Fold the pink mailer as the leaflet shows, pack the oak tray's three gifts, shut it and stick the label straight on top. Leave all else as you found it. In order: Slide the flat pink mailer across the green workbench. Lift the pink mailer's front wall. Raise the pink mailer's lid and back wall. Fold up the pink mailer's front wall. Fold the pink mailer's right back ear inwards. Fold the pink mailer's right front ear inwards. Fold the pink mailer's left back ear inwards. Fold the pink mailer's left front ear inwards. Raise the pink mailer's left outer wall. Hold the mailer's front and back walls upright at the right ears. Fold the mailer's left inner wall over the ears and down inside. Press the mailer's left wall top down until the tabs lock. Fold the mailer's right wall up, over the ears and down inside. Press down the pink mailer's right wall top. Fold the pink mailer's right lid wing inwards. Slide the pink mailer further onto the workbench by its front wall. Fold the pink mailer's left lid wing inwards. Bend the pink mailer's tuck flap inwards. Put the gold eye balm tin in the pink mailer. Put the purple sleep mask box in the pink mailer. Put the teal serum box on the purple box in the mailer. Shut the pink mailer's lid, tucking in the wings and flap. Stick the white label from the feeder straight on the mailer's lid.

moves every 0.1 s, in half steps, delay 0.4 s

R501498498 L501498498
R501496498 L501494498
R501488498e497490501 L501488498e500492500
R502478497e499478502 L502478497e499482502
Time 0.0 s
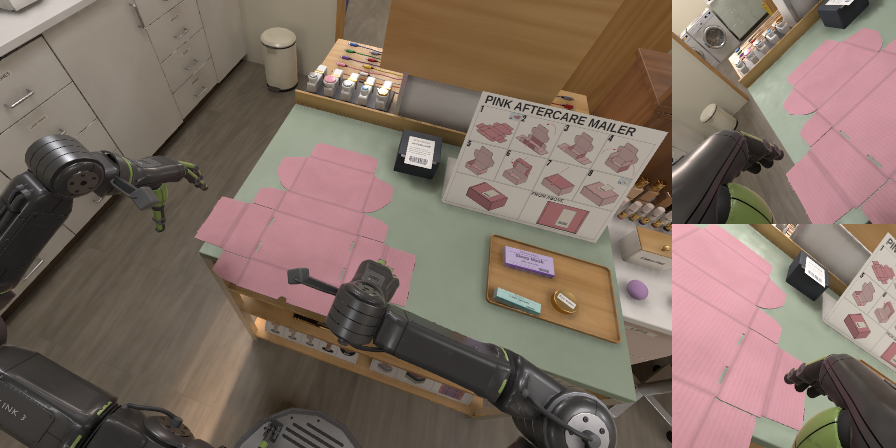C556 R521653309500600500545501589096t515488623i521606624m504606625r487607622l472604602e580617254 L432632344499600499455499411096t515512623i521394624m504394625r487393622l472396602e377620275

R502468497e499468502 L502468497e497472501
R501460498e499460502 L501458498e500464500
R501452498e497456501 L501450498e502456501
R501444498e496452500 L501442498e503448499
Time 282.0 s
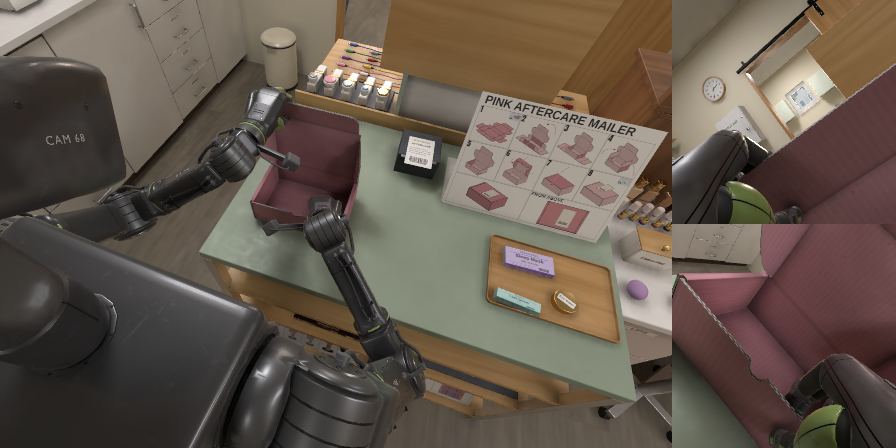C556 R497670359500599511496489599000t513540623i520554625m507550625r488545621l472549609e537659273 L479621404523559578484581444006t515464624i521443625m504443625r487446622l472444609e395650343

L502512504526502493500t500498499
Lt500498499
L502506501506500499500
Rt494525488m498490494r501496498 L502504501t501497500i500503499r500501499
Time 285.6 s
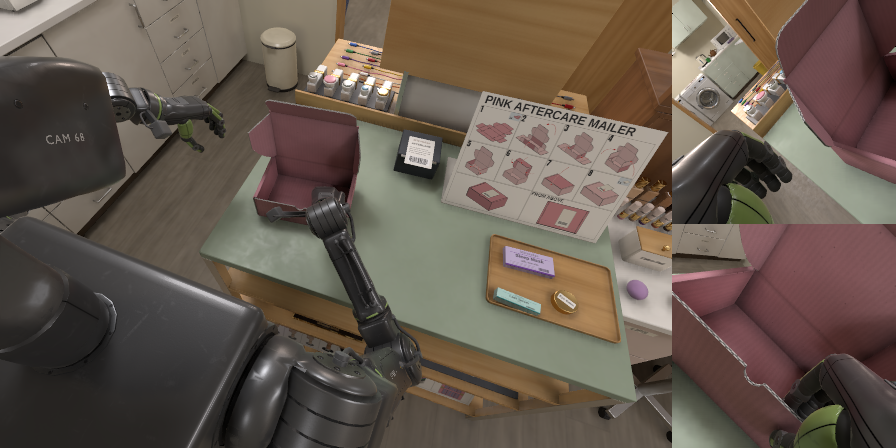C556 R499669365501599511499489599000t512539624i520553624m503550625r488547621l472549609e536658278 L433636395511599513435517426042t515481624i521424625m504425625r487425622l473422610e351627341

R504500498500510500500
R503500499500510500500
R503500499500510500500i500482491
hold
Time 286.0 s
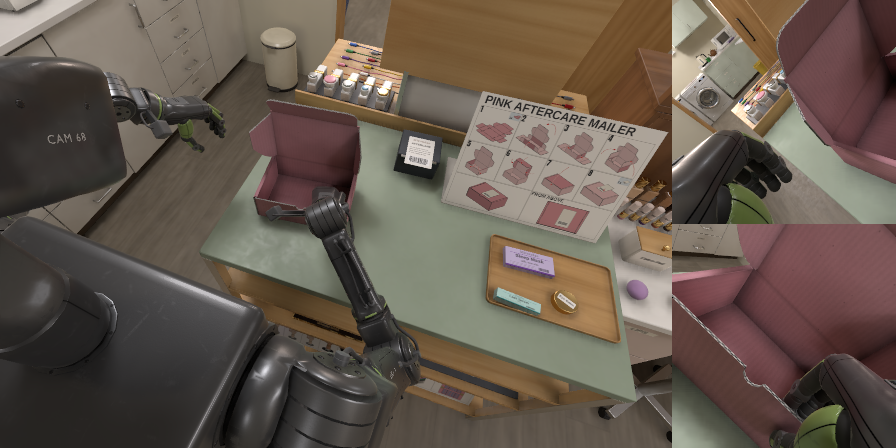C556 R499670365501599510503490599000t512539624i520552624m503550625r488547621l472549609e535659278 L433636395512599513435517426042t515481624i521424625m504425625r487425622l473422610e351627341

hold
hold
Rt498513495i500491496m501496498r501496498
Rt500499500i500499500m500499500r500499500
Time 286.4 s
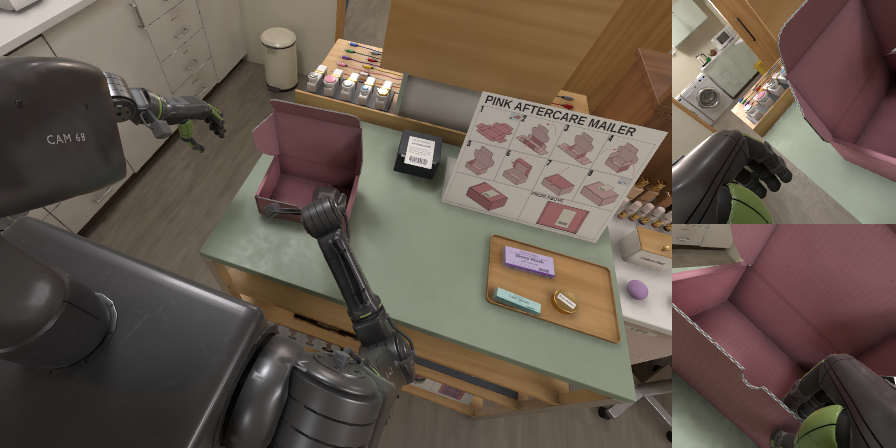C556 R500670366502599510510490599000t512539624i520552624m503550625r488548621l472549609e533659279 L433636395511599513435517426042t515481624i521424625m504425625r487425622l473422610e351627341

Rt500498500i500502500m500502500r500502500l500502500
Rt500496500i500504500m500504500r500505500l499504500
Rt500491500i500512501m499513501r500517500l499514501
Rt502478500i500520501m500522501r500530501l499526501
Rt502470500i501532501m500531500r500530500l501529501
Rt502472500i501530500m501530499r500529500l501530497
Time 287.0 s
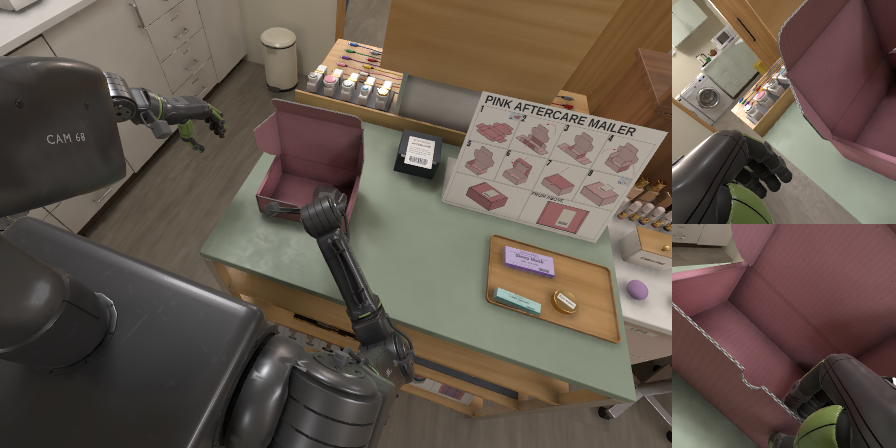C556 R500670366502599510510490599001t512536624i519554624m503551625r488549621l472550609e533659279 L433636395512599513435517426042t515481624i521424625m504425625r487425622l473422610e351627341

Rt501483500m501520499r500518499l500517497
Rl501508498
Rl501504499
Rm500501500l501503499
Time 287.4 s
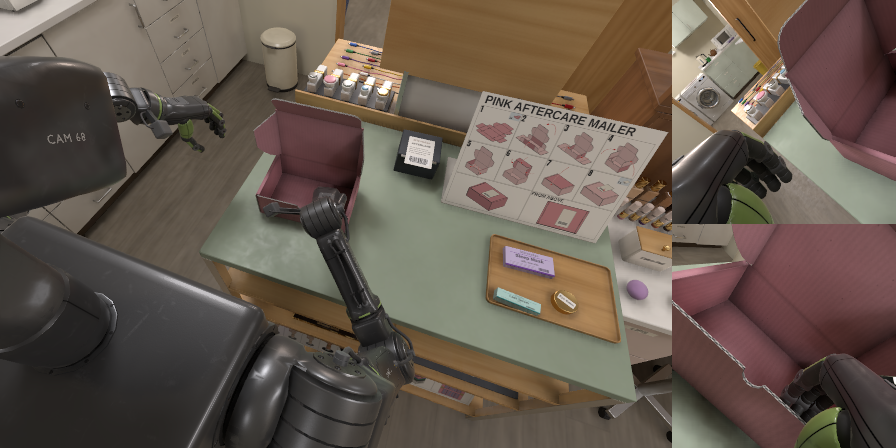C556 R500670366502599510510490599056t514510625i520582626m503580626r488581622l472580611e533659279 L433636395512599513435517426042t515481624i521424625m504425625r487425622l473422610e351627341

Rm500501500l500502499
hold
R501496498
R501488498
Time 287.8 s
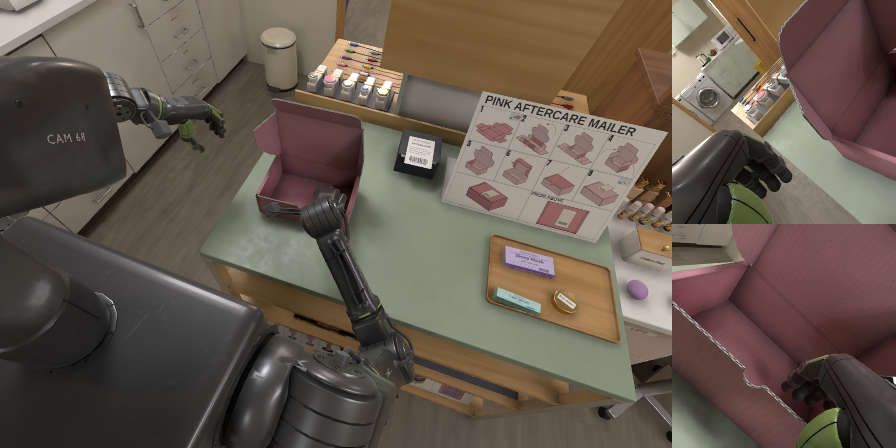C556 R500670366502599510510490599081t515498624i520595625m504595625r488595621l473595607e533659279 L433636395512599513435517426042t515481624i521424625m504425625r487425622l473422610e351627341

R503472499502502501500
R506450499
R517436496499504502500
R537434490499506502500
R564444481500512500500e536478506
R591458472500518500500
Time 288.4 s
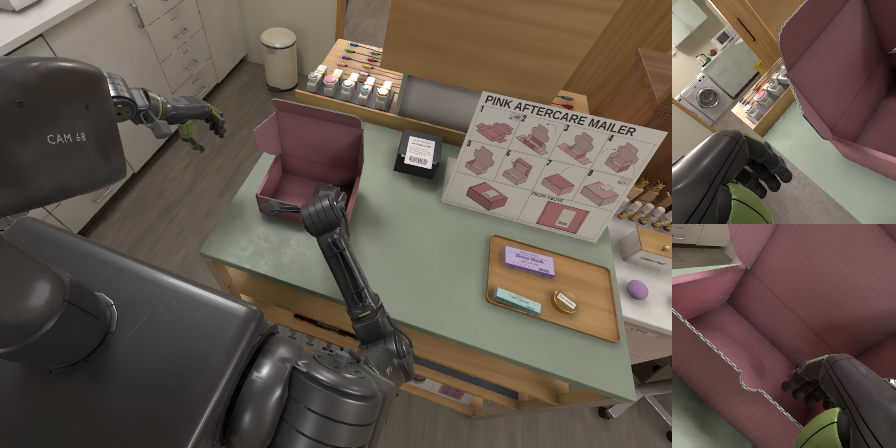C556 R500666366502599511511489599081t515498624i520595625m504595625r488595621l473594608e533658282 L433636395511599513435517426042t515481624i521424625m504425625r487425622l473422610e351627341

R608472467500520500500
R617486460499520502500
R619496457499522502500
R619504457497522501500
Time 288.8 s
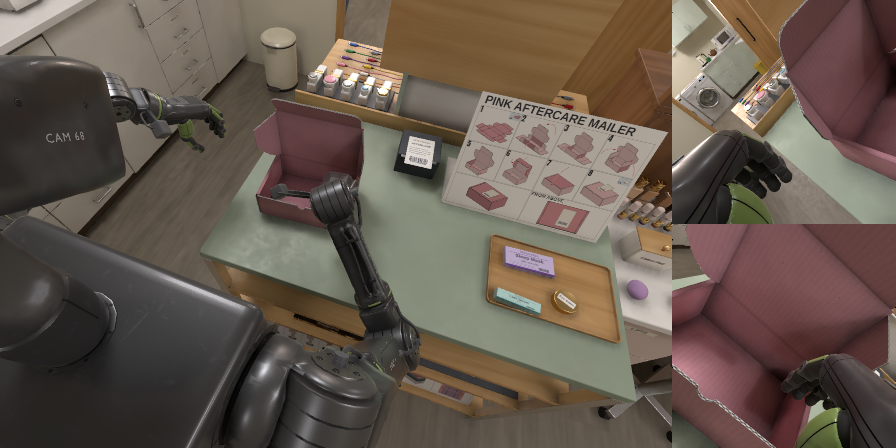C556 R510654364502599510517490598081t515498624i520595625m504595625r488595621l473594608e540654283 L433636395512599513435517426042t515481624i521424625m504425625r487425622l473422610e351627341

R619508457497522501500
R620508455497522501500
R619508454497522501500
R619508454497522501500
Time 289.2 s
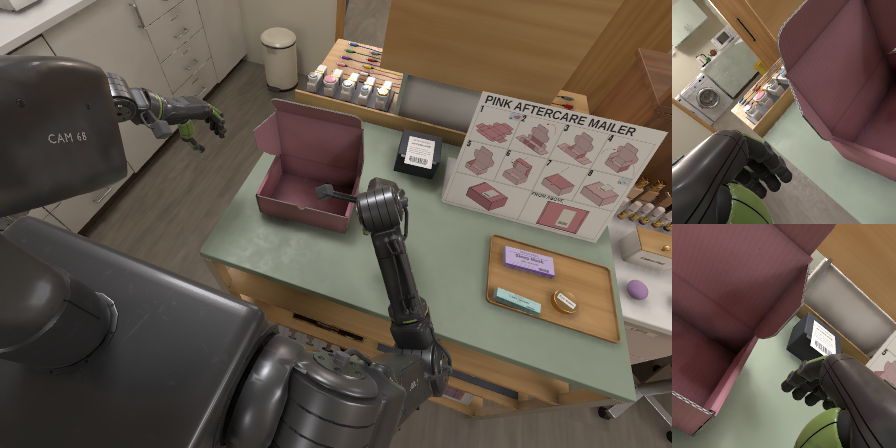C556 R535651356502600509533490594081t515498624i520595625m504595625r488595621l473594608e550652270 L433636395512599513435517426042t515481624i521424625m504425625r487425622l473422610e351627341

R619510457497522501500
R619508457499522502500
R618508456499520502500
R618508456497520501500
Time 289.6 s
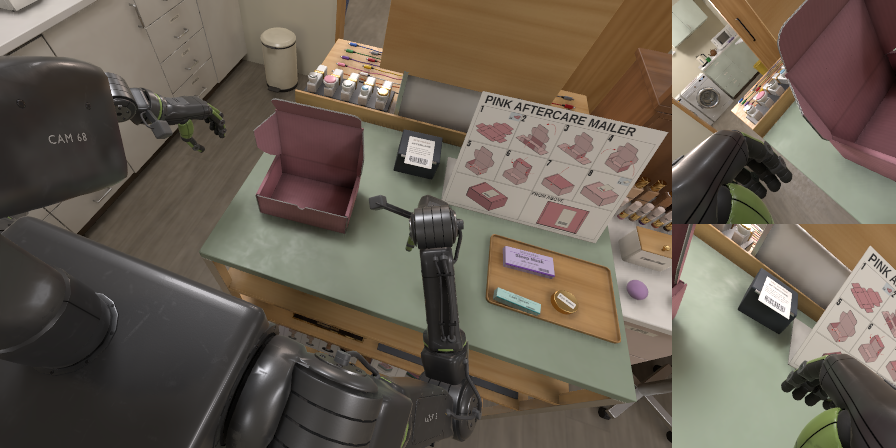C556 R561654346502600507547493588081t515498624i520595625m504595625r488595621l473594608e557648257 L433636395512599513435517426042t515481624i521424625m504425625r487425622l473422610e351627341

R618508456497522501500
R618508456498522499500
R618508456498522499500
R618508456497522501500
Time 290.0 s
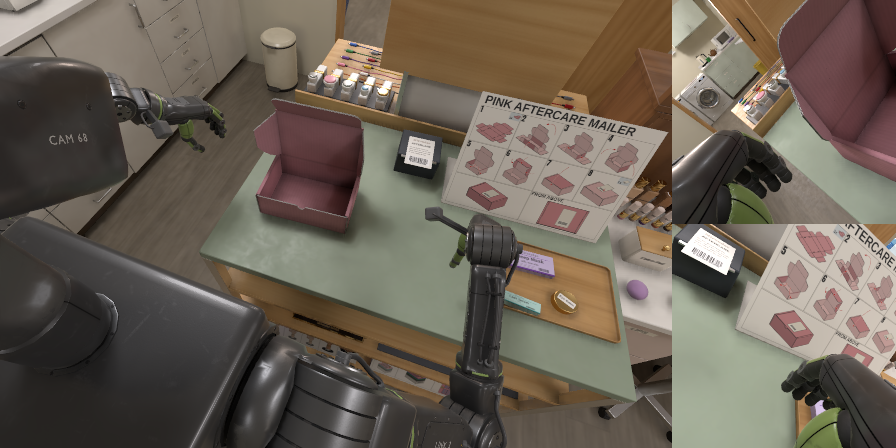C556 R586656337501600505561496579081t515498624i520595625m504595625r488595621l473594608e561644248 L433636395511599513435517426042t515481624i521424625m504425625r487425622l473422610e351627341

R618508456497522501500
R618508456497522501500
R618508456498522499500
R618508456498522499500
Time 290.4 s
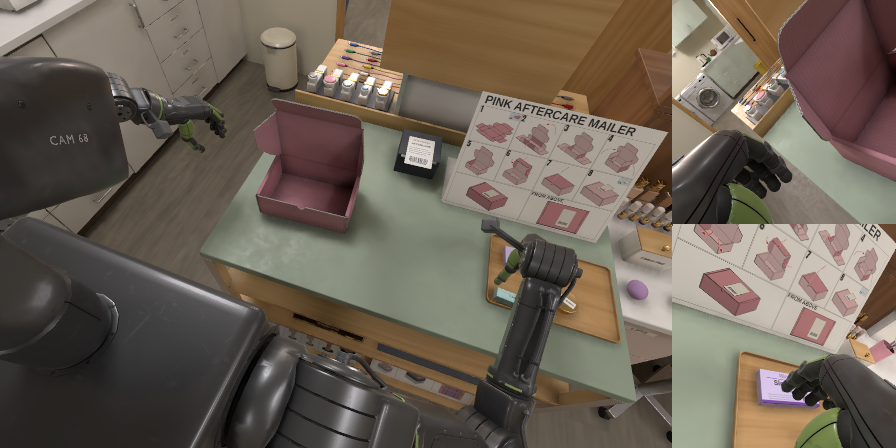C556 R612659328501600503573498569081t515498624i520595625m504595625r488595621l473594608e565640246 L433636395511599513435517426042t515481624i521424625m504425625r487425622l473422610e351627341

R591504465498518499500
R541500483
R507498497
hold
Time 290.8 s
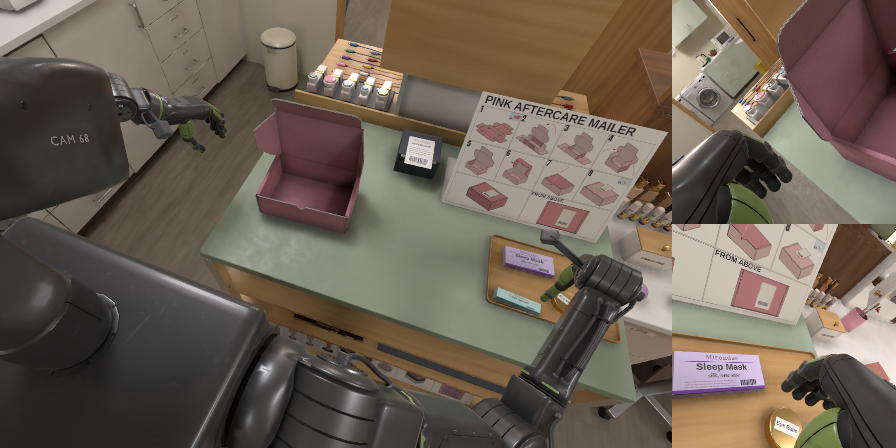C556 R638661318499600501583500556081t515498624i520595625m504595625r488595621l473594608e570633250 L434636395511599513435517426042t515481624i521424625m504425625r487425622l473422610e351627341

hold
hold
hold
R496496502
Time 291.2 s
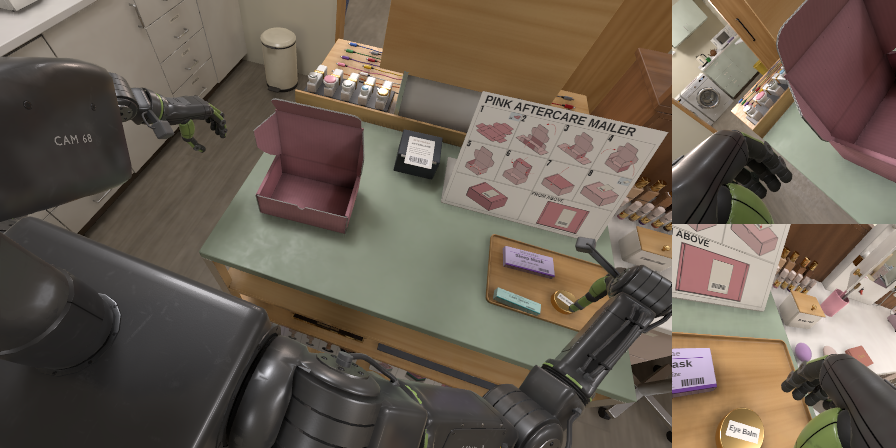C556 R647662315500600500586500551081t515498624i520595625m504595625r488595621l473594608e571630252 L434636394511599513435517426042t515481624i521424625m504425625r487425622l473422610e351627341

L498498499
hold
hold
R496514500500482500500
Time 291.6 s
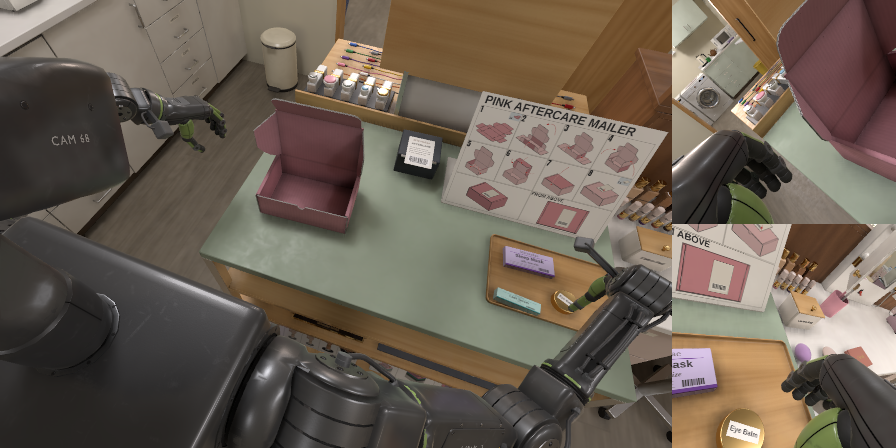C556 R647662315500600500586500551081t515498624i520595625m504595625r488595621l473594608e571631252 L434636394511599513435517426042t515481624i521424625m504425625r487425622l473422610e351627341

R497534501500464500500
R498544499498464499500
R498544499500474500500
R498548499500486500500
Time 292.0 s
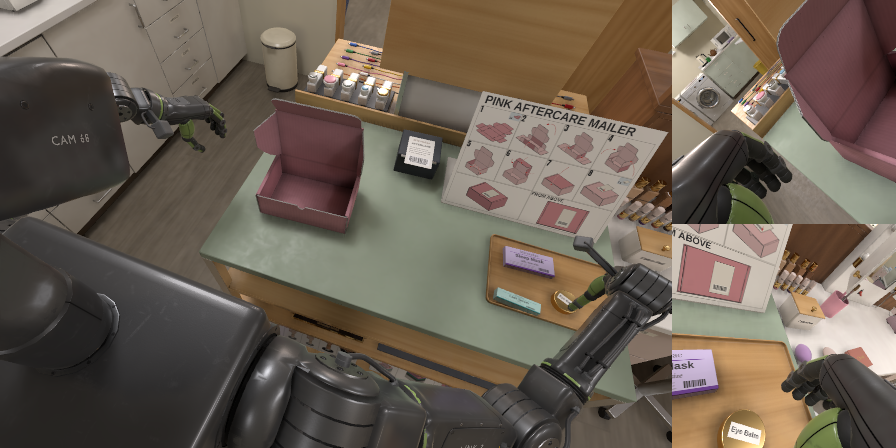C556 R646663316500600500583500556081t515498624i520595625m504595625r488595621l473594608e571631252 L434636395511599513435517426042t515481624i521424625m504425625r487425622l473422610e351627341

R498544499501494498500
R496526500
hold
Rt501501500
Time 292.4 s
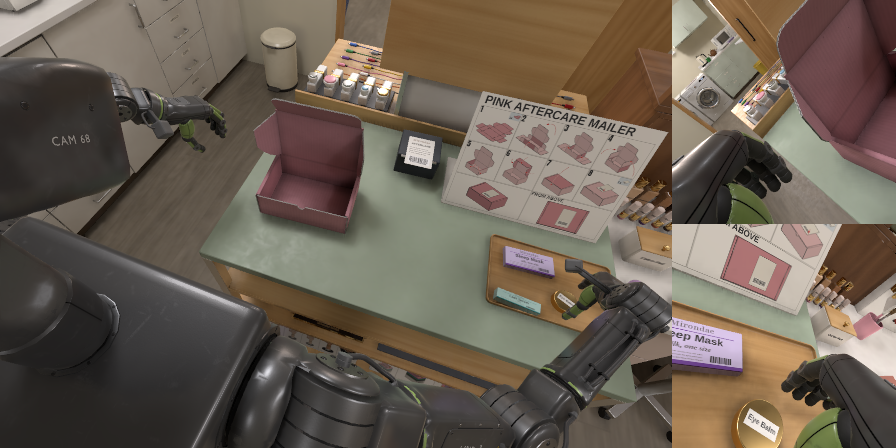C556 R646674316500600500570500571081t515498624i520595625m504595625r488595621l473594608e571632253 L434636394511599513435517426042t515481624i521424625m504425625r487425622l473422610e351627341

hold
Rt501506500i501494500m500494500r500494500l500494502
Rt501513500i501488500m500488500r500488500l500487502
Ri500488500m500488500r500488500l500487501
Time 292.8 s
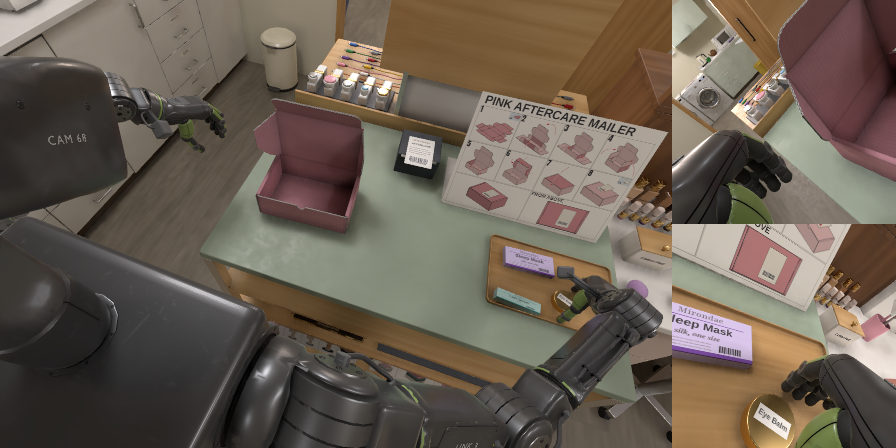C556 R646676316500600500570500572081t514498624i520595625m504595625r488595621l473594608e570633253 L433636395511599513435517426042t515481624i521424625m504425625r487425622l473422610e351627341

Rt501514500i500488500m500488500r500488500l499492499
Rt500511500i500489500m500489500r500489500l499499499
Rt500510500i500495500m500495500r500495500l500497500
Rt500499500i500499500r500495500l500496500
Rt501503500i500496499
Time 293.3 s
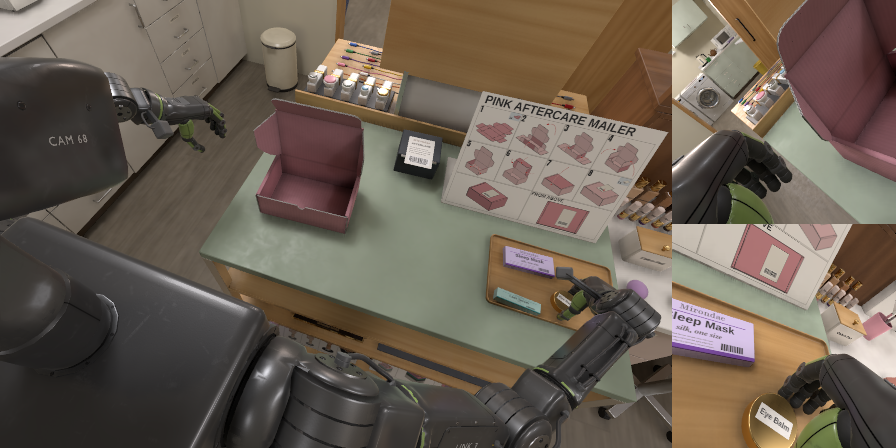C556 R646678316500600500570500572055t515511624i521581626m504581625r488581621l473579609e570633253 L434636395511599513435517426042t515481624i521424625m504425625r487425622l473422610e351627341

Rt502509499i499492499m500499499
Rt502515498i499491499m500497499
hold
Rt501514498i500489499m500496500r500497500l500497500
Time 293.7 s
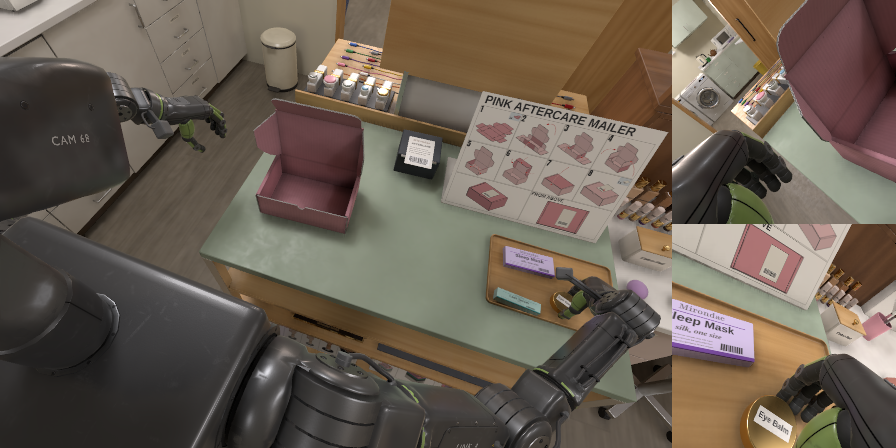C556 R646677316500600500570500572049t514513624i521579626m504576625r488573622l472575609e570633253 L434636394511599513435517426042t515481624i521424625m504425625r487425622l473422610e351627341

Ri500487498
hold
Rt501514498
hold
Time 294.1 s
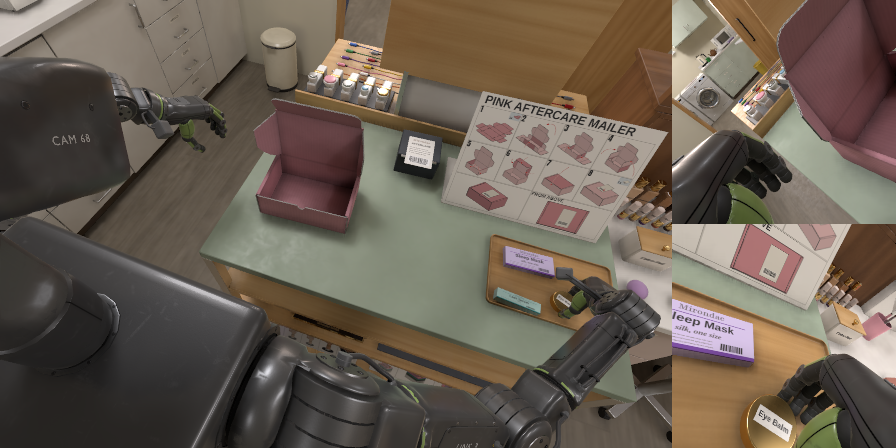C556 R646677316500600500570500572046t515515624i521579626m504574625r488572622l472574609e570633253 L434636395511599513435517426042t515481624i521424625m504425625r487425622l473422610e351627341

hold
hold
hold
R499496497
hold
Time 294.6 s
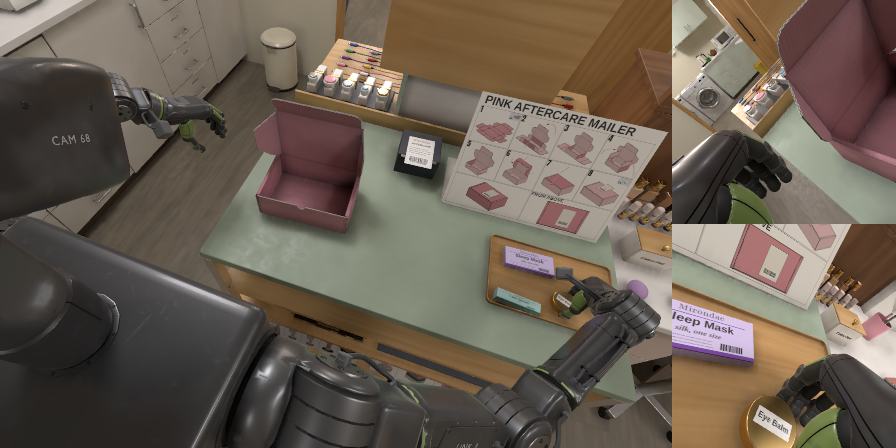C556 R646677316500600500570500572045t514515624i521578626m504573625r488570621l472572609e570633253 L434636395511599513435517426042t515481624i521424625m504425625r487425622l473422610e351627341

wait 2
R485458505
R471424512
R450412523500500500500
R428418532
R413424540
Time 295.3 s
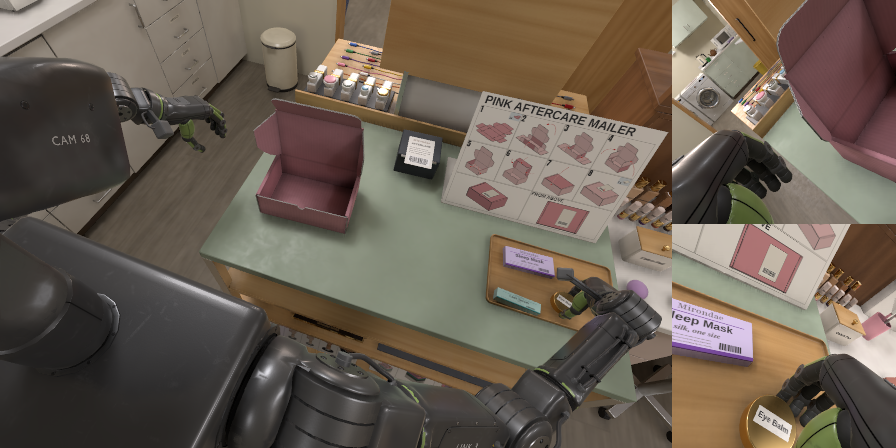C556 R646677316500600500570500572045t514515624i521578626m504573625r488570621l472572609e570633252 L434636395511599513435517426042t515481624i521424625m504425625r487425622l473422610e351627341

R403434545499496502500
R393452546499492502500
R387466545502488501500
R383482542502484501500
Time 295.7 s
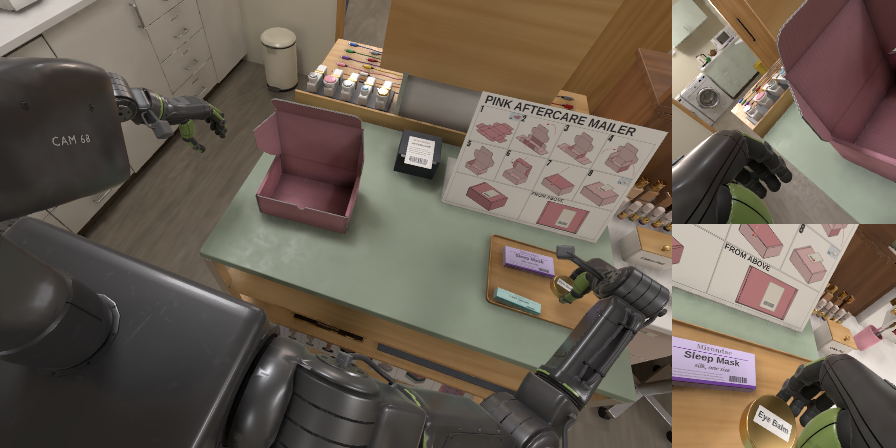C556 R635659321501600500570500572045t514515624i521578626m504573625r488570621l472572609e570632249 L434636394511599513435517426042t515481624i521424625m504425625r487425622l473422610e351627341

R378494544499482502500
R376500543499482502500
R376500543501480503500
R376498543501480503500
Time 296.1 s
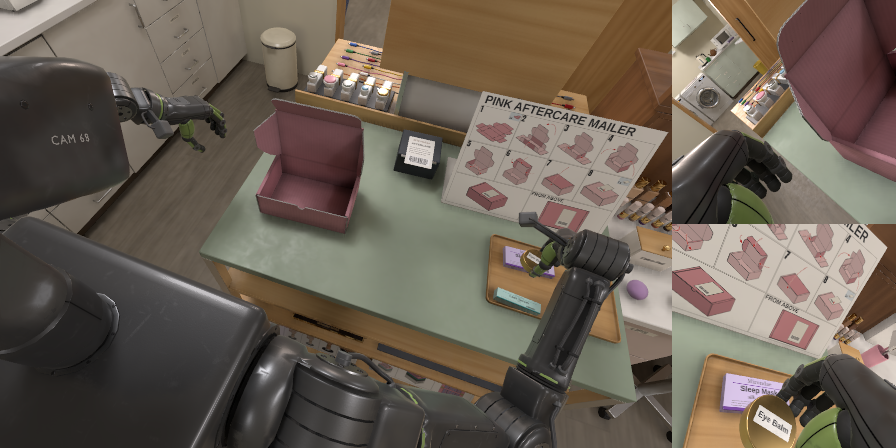C556 R612650331501600500565499576045t514515624i521578626m504573625r488570621l472572609e568636251 L434636395511599513435517426042t515481624i521424625m504425625r487425622l473422610e351627341

R379498542500482500500
R379498542500482500500t503514498
R379498542499480502500
R379498542501480503500
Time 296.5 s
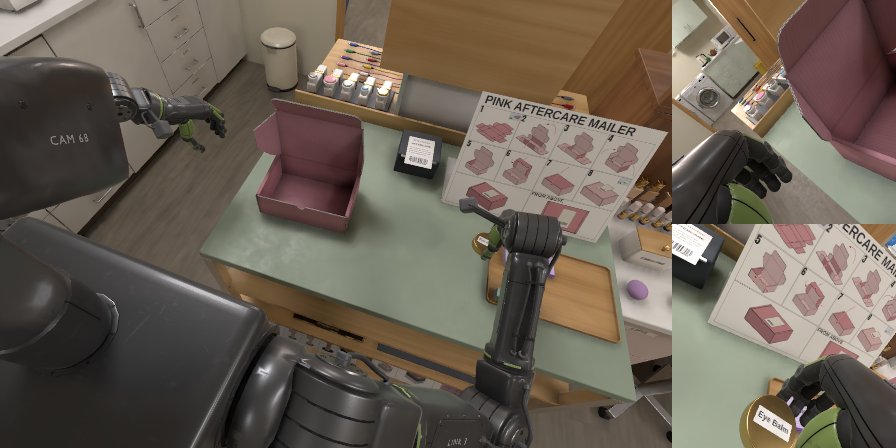C556 R586650341500600500554500584045t514515624i521578626m504573625r488570621l472572609e565640256 L434636395511599513435517426042t515481624i521424625m504425625r487425622l473422610e351627341

R380498540502480501500
R378498539500482500500
R378498539500482500500
R379498542501484503500
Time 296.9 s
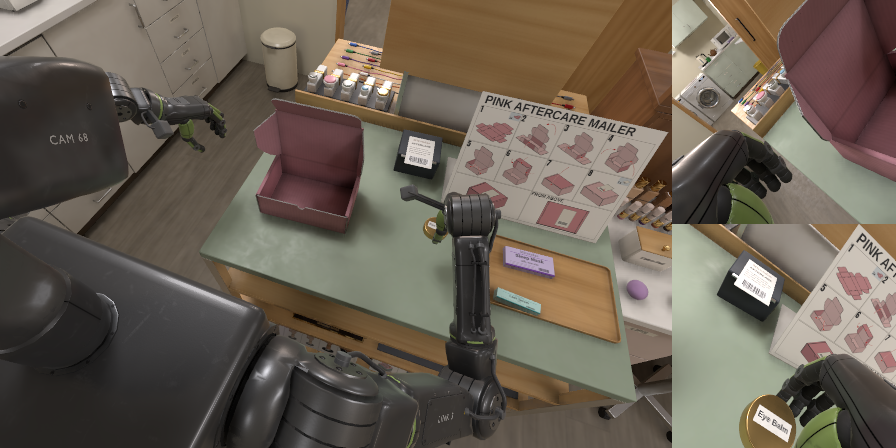C556 R560650350500600500542500591045t516515624i521578626m504573625r488570621l472572609e559644267 L433636395511599513435517426042t515481624i521424625m504425625r487425622l473422610e351627341

R380498540501488503500
R380498540500492500500t500514498
R382500541500496500500
R385500548e432492571
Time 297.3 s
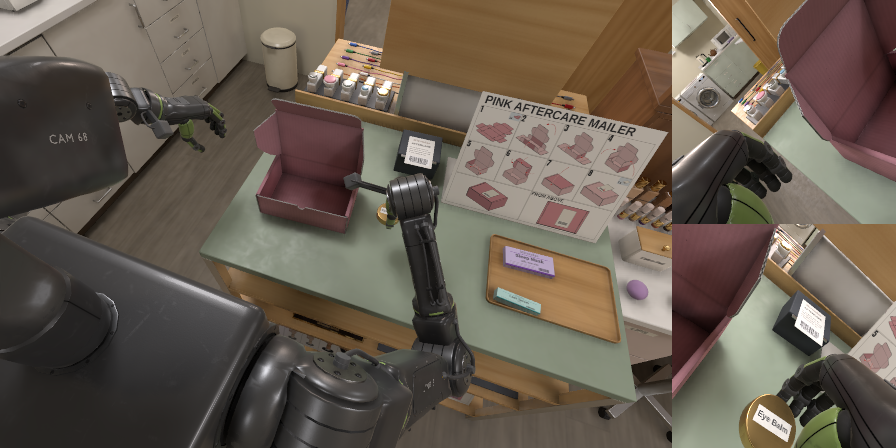C556 R534650359501600500529500596045t516515624i521578626m504573625r488570621l472572609e550647282 L433636395511599513435517426042t515481624i521424625m504425625r487425622l473422610e351627341

R386500553e456468574
R390502558e478444576
R396506560501498503500e482432574
R411520555e476440561
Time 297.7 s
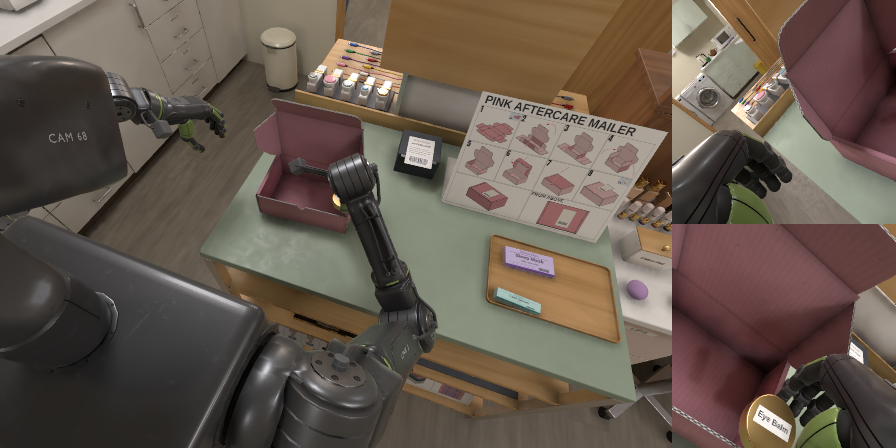C556 R509650369500600500525500597045t515515624i521578626m504573625r488570621l472572609e536647297 L433636395511599513435517426042t515481624i521424625m504425625r487425622l473422610e351627341

R430536551e464468541
R454554542e462496519
R473564532
R488566519
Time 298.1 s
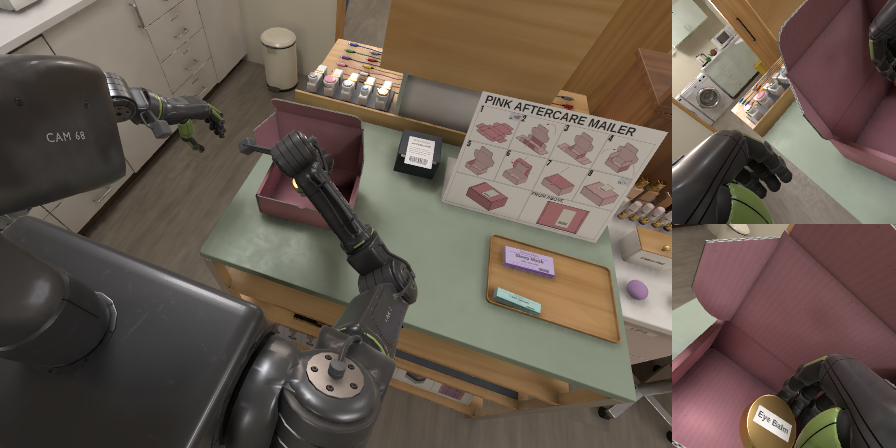C556 R485652382500600499524500597045t514515624i521578626m504573625r488570621l472572609e531635313 L433636395511599513435517426042t515481624i521424625m504425625r487425622l473422610e351627341

R497566508
R503562502502502501500
R503556499
R502534497
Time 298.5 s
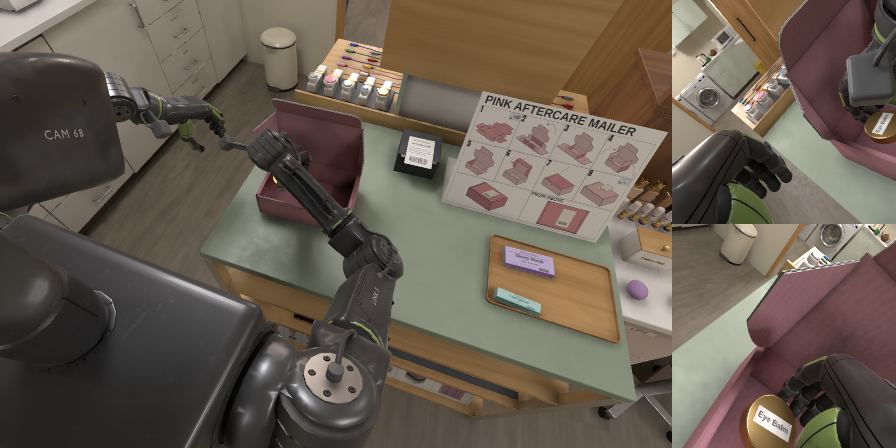C556 R476664391500600499524500597045t514515624i521578626m504573625r488570621l472572609e524636315 L433636395511599513435517426042t515481624i521424625m504425625r487425622l473422610e351627341

hold
hold
hold
hold
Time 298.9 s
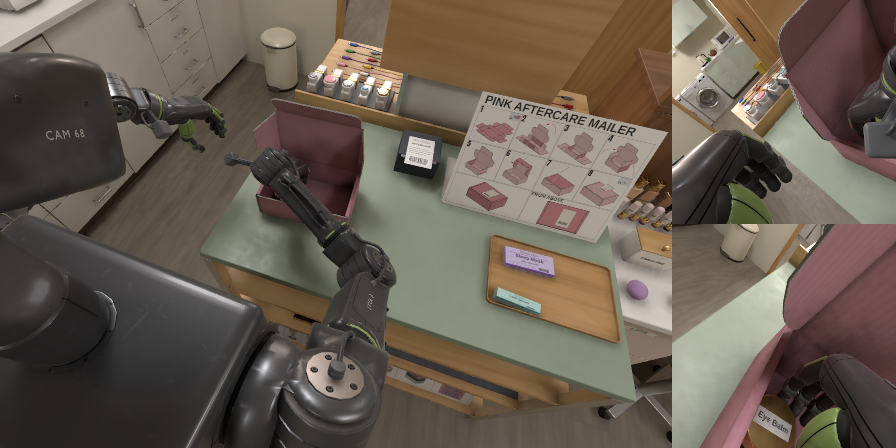C556 R476677391500600500525500597045t514515624i521578626m504573625r488570621l472572609e523640312 L433636395511599513435517426042t515481624i521424625m504425625r487425622l473422610e351627341

R504498498
R505498496
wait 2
Rt502514499m501497499
hold
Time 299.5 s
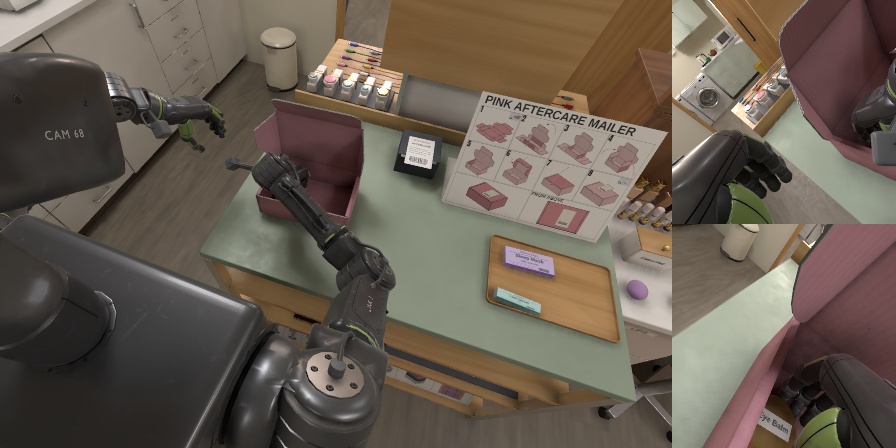C556 R476677391500600500525500597045t514515624i521578626m504573625r488570621l472572609e523640311 L433636395511599513435517426042t515481624i521424625m504425625r487425622l473422610e351627341

R501498498t501509499i499493499m500498499
Rt500502500i500499500m499500500
Rt500498499i500502500m500502500r500502500l500502500
Rt500497499i500504500m500504500r500504500l500504500
Rt500494500i500507500m500510500r500511500l500511500
Rt500496500i500505500r500512500l501510500
Rt500499501i500501500r500509500
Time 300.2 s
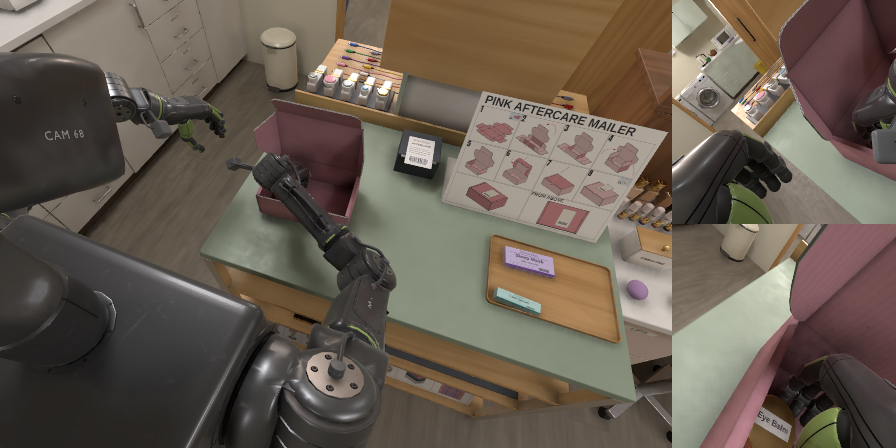C556 R476677391500600500525500597048t514513624i521579626m504573625r488570621l472572609e523640311 L433636395512599513435517426042t515481624i521424625m504425625r487425622l473422610e351627341

Rt501501500l500504500
hold
hold
R509464494t500491500i500509500m500510501r500510500l500506499
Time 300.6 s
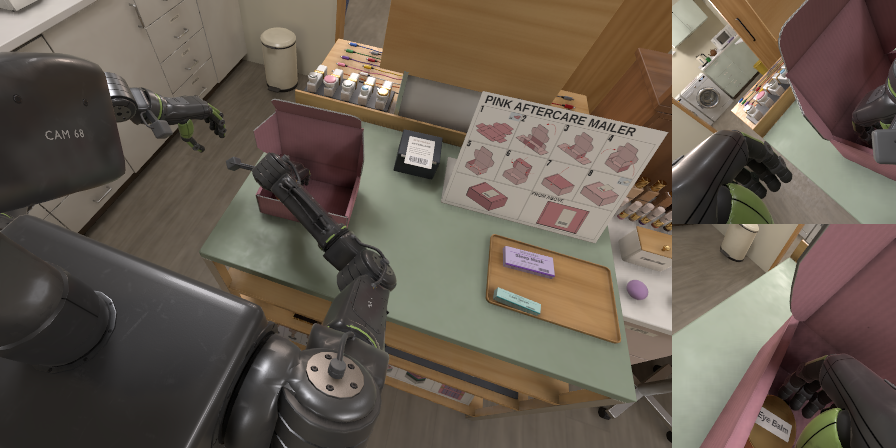C556 R476677391500600500525500597060t514509624i521585626m504583625r488582622l473583609e523640311 L433636395512599513435517426042t515481624i521424625m504425625r487425622l473422610e351627341

R520430487l500507499e526476512
R542418475
R565426461l500503499
R581432450
R589440441
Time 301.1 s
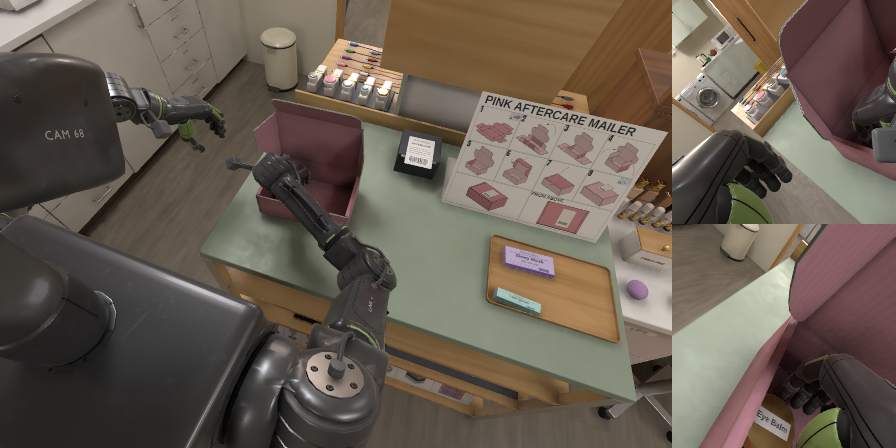C556 R477672391500600500525500597068t515505624i521589626m503589626r488589622l473590609e526638312 L433636395512599513435517426042t515481624i521424625m504425625r487425622l473422610e351627341

R592452433
R591464427
R595476428e580490430
R599486433498500499500e581486421
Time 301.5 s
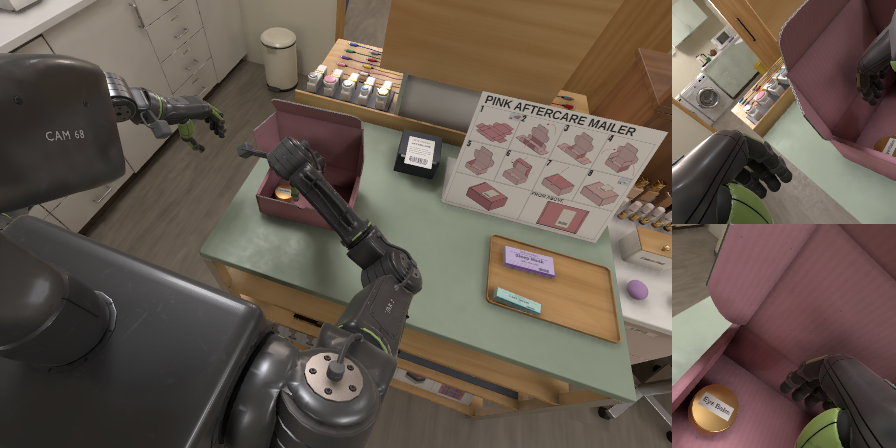C556 R491657382500600501525499597077t515501624i521593626m503593626r488593622l472594607e540636307 L433636395512599513435517426042t515481624i521424625m504425625r487425622l473422610e351627341

R609494443
R615498457
R620502467
R621508472
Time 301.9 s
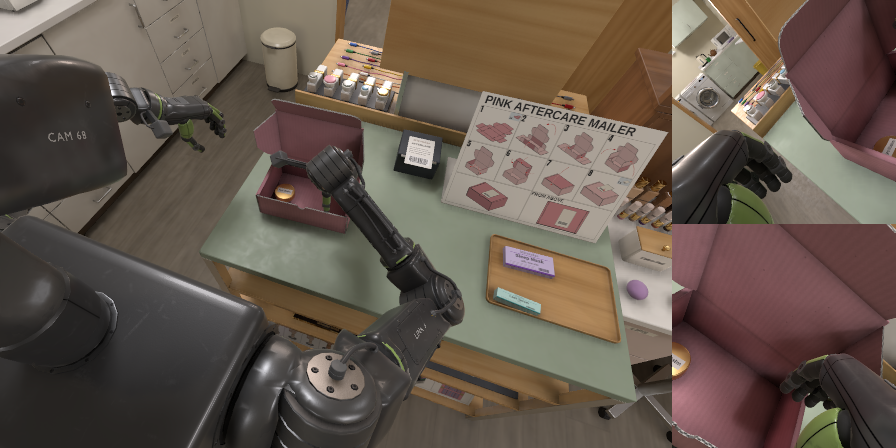C556 R511651368500600501525500597077t515501624i521593626m503593626r488593622l472594607e557634292 L433636395512599513435517426042t515481624i521424625m504425625r487425622l473422610e351627341

R622510475
R622510475
R622510475
R622512475501502498500
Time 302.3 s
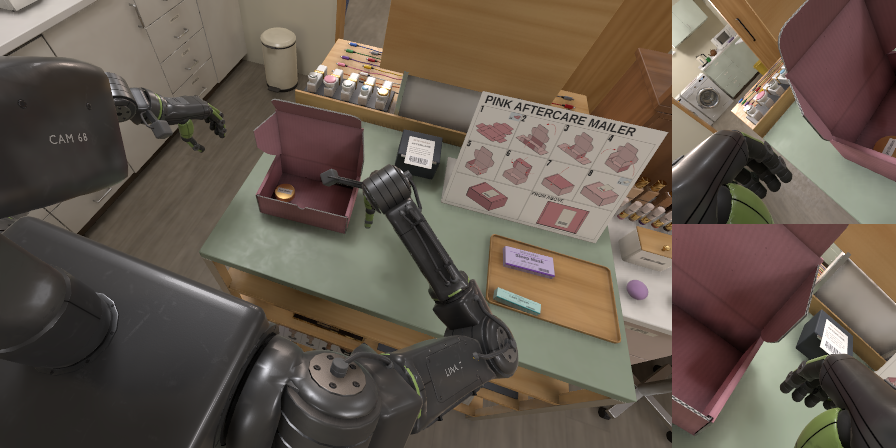C556 R536651359500600500525500597077t515501624i521593626m503593626r488593622l472594607e570629272 L433636395512599513435517426042t515481624i521424625m504425625r487425622l473422610e351627341

R621512477e519462448
R619510476
R621510477
R621512477
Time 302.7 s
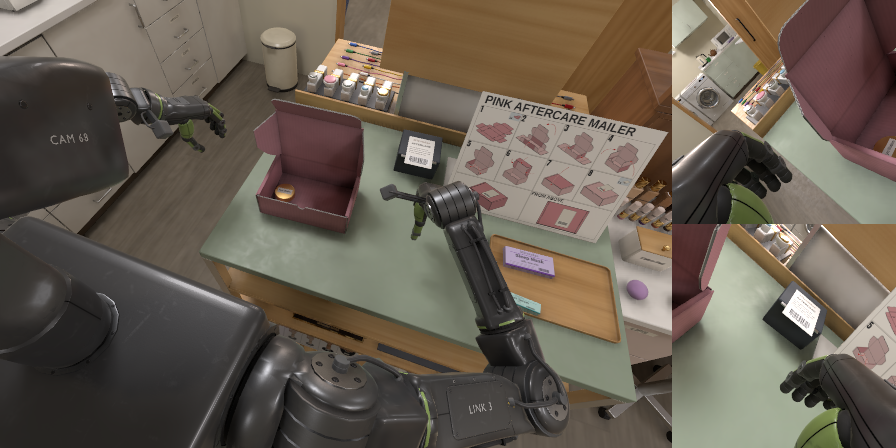C556 R562654354499600500525501597077t515501624i521593626m503593626r488593622l472594607e576622257 L433636395511599513435517426042t515481624i521424625m504425625r487425622l473422610e351627341

R621510477
R620510474501502498500
R619510476
R619512476
